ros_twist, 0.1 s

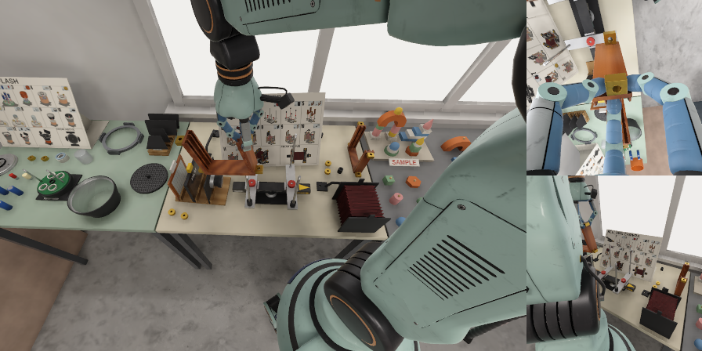R 363 59 413, 1 -1 -100, -33 94 -1, 15, tips 0 -16 144, 18 11 146, -9 5 145. Base. Camera 33 177 771, 50 -26 -83, -46 -89 0

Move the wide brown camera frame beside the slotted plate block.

twist: {linear: {x: -0.020, y: 0.141, z: -0.059}, angular: {x: 0.00, y: 0.03, z: 0.42}}
gripper: {position: 0.000}
thumb: {thumb_x: 0.000, thumb_y: 0.000, thumb_z: 0.000}
index: {index_x: 0.000, index_y: 0.000, index_z: 0.000}
middle: {middle_x: 0.000, middle_y: 0.000, middle_z: 0.000}
cmd_vel: {linear: {x: 0.000, y: 0.000}, angular: {z: 0.00}}
